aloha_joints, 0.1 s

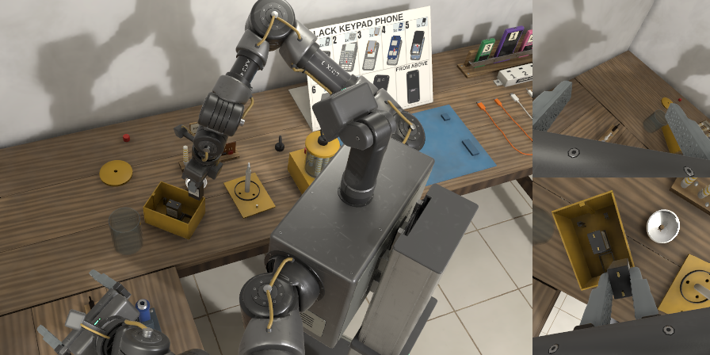R joints 116 3 -111 116 -65 3 15, 462 -33 138, 22 2 -97, 12 -99 1, 21. L joints 81 125 -37 143 -47 13 -41, 335 471 413, 90 -16 -40, -8 -97 21, 110. Torso joints 673. Base. Camera -173 770 1405, 31 -56 -77, -84 -55 7
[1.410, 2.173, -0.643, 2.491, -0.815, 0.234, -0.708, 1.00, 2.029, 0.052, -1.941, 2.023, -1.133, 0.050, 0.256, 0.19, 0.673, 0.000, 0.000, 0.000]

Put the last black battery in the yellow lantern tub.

[1.407, 2.172, -0.637, 2.492, -0.816, 0.234, -0.704, 1.00, 2.009, -0.009, -1.940, 1.962, -1.111, 0.042, 0.202, 0.14, 0.672, 0.000, 0.000, 0.000]
